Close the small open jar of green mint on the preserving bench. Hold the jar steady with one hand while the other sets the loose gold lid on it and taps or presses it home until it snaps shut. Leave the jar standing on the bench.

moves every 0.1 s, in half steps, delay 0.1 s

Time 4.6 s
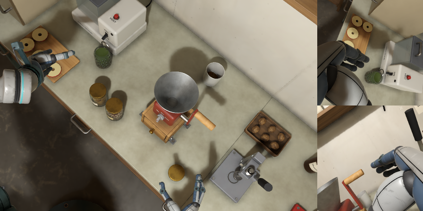C569 R541727273484516597594473520093t515490622i521603619m504605623r487605619l472601598e526720137 L447700364566538565569436466093t515510622i521397619m504395623r487394619l472398598e366719317

hold
Rm500499500
Ri498500500m500485501r500493502l500498501
Ri496500500m500461494r500464501l501481507
Ri495500500m501443477r501442485l504457503
Rm502451466r503441464l509441481
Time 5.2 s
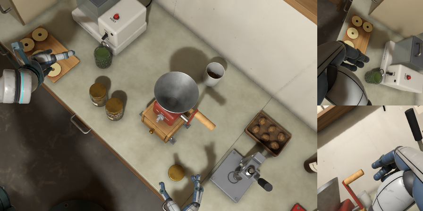C569 R541727273484516597594473520085t515490622i518603619m504576621r487581622l472589604e526720137 L447700364566538564569436466093t515510622i521397619m504395623r487394619l472398598e366719317

Rm502473472r504464463l509454467
Rr502486474
Rm501497494l503495489
Rt500501500i500499500r501499495l502498495
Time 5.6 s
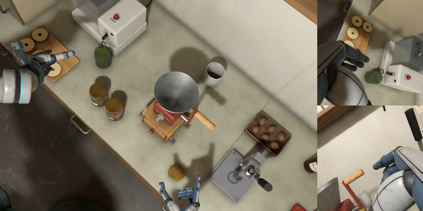C569 R541727273484516597594473520065t515490622i516603619m506537589r491532582l481534574e526720137 L447700364566538564569436466093t515510622i521397619m504395623r487394619l472398598e366719317

R502508502496496500500t500505500i500496501r501499497l501499497 L500510506502502502500
R506520506492492498500t500505500 L501524516504506506500
R509532511486488495500t500505500r500500498 L503540526505512512500
R513542513480484493500 L502550534507516516500
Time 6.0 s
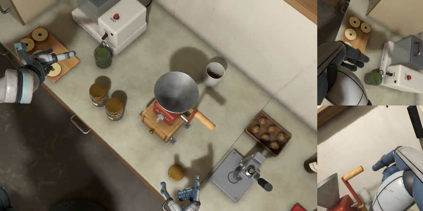C569 R542730274480520596593473525058t515495622i516600619m507536587r492531579l482533571e526720137 L447704366567539563570439463093t515510622i521397619m504395623r487394619l472398598e366720317

R515548515476480493500 L502558538511518519500
R515552515474478493500t500501500i500502499 L504564540511518519500
R515554515474478491500t500512501i500492502m500499498r500499498l501500498 L504568544511518519500
R517556515474478491500t499500500i500499501m499500500r499500500l501500500 L504568544511520521500
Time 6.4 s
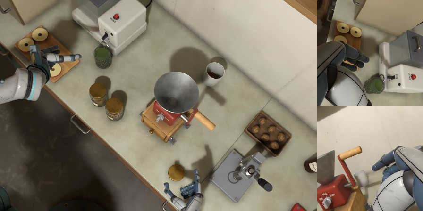C569 R545742277468538587586474543056t515498622i516600619m507536587r492531578l482533571e527717140 L448717374570544557572452449093t515510622i521397619m504395623r487394619l472398598e362727317

R517554517474478493500t500497499 L504568544511520521500
R515554517474478493500t500496499m500501501 L504568544513520521500
R515554517474478491500t500498500i499499500 L504568544513520521500
R515554517474478491500r500500499 L502566544511520521500
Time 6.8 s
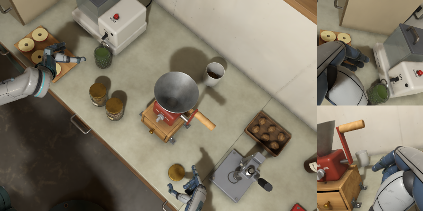C569 R548754280457555572576479561054t515498622i516599620m506536587r491532579l482532570e530713148 L449733384570551550569469435093t515510622i521397619m504395623r487394619l472398598e358733315

R515554519474478493500t500499500 L504566544511520521500
R515556519474478493500 L504568544511520521500
R515554517476478493500 L504562542511518519500
R513550515478480493500 L504556538511516517500
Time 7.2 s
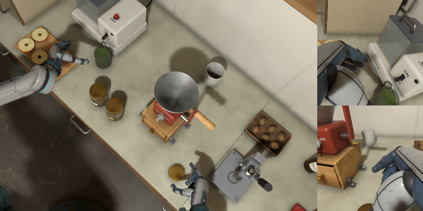C569 R551767283450570551563488577054t515497622i515597620m506537587r491532578l482532570e534711160 L450748393569558544562485423093t515510622i521397619m504395623r487394619l472398598e357736314

R511544515480484493500 L504550532509514515500
R509536513482486493500 L502542528507512512500
R507532510486488493500 L501536526507510510500
R506526508490490495500 L501528520506508508500
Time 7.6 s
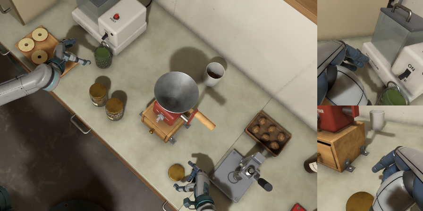C569 R553776285449579534552497585054t515497622i515597620m506537587r491532578l482532570e536710171 L450758400567563540554496416093t515510622i521397619m504395623r487394619l472398598e358737314

R504516504492494498500 L501518512504506506500
hold
L500500500
hold
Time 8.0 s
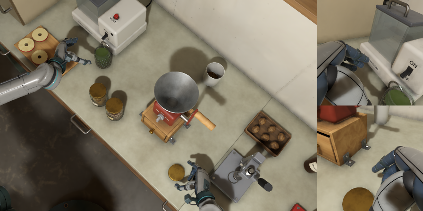C569 R554779286449581529549500587054t515497622i515597620m506537587r491532578l482532570e536711176 L451762402566564539551500414093t515510622i521397619m504395623r487394619l472398598e358737315

Rt500501500i500503499 Lt500499500i500501500m500501500r500501500l500501500
R498508502t500504500i501500500 L508512502t500495500i500504501m500505500r500505500l500503502
R494520506i500498501 L520532507r500505500
R489530509t500505501i500499501m500499499 L533552512t500495500m500505500r500505500
